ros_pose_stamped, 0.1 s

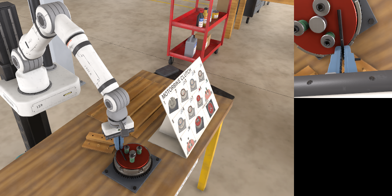R 669 41 86, -1 0 -100, -33 -94 0, 5. Base. Camera 1215 -395 803, -56 60 -57, 72 69 3
pose: {position: {x: 0.6688, y: 0.0413, z: 0.0864}, orientation: {x: -0.986, y: 0.166, z: 0.005, w: 0.002}}
gripper: {position: 0.0047}
base: {forward: 0.0000, left: 0.0000, turn_left: 0.000}

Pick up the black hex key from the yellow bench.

pose: {position: {x: 0.6688, y: 0.0420, z: 0.0841}, orientation: {x: -0.986, y: 0.167, z: 0.005, w: 0.001}}
gripper: {position: 0.0002}
base: {forward: -0.0001, left: 0.0000, turn_left: 0.000}
